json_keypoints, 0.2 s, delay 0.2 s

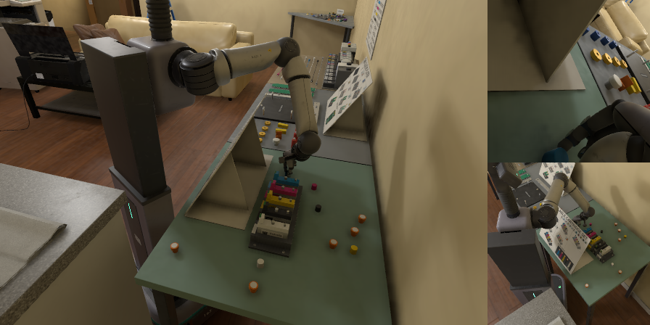R 302 -339 838, 0 0 -100, 49 87 0, 7, tips 13 27 105, 13 55 105, 5 37 62, -8 34 55. Base. Camera -425 -857 1465, 58 60 -56, 73 -69 2
{"arm": {"points": [302.8, -339.4, 957.8, 295.9, -350.6, 837.8, 308.9, -327.5, 837.8], "thumb": [13.0, 26.8, 104.8], "index": [13.0, 55.0, 105.2], "middle": [5.5, 37.0, 62.0], "ring": [-8.3, 33.9, 55.1]}, "base": [0.0, 0.0, 0.000]}

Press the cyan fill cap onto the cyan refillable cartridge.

{"arm": {"points": [302.6, -339.3, 957.6, 297.4, -347.7, 837.6, 307.2, -330.3, 837.6], "thumb": [14.0, 40.2, 99.8], "index": [14.9, 42.6, 101.3], "middle": [5.5, 37.0, 59.0], "ring": [-8.3, 33.8, 53.1]}, "base": [0.0, -0.1, 0.000]}
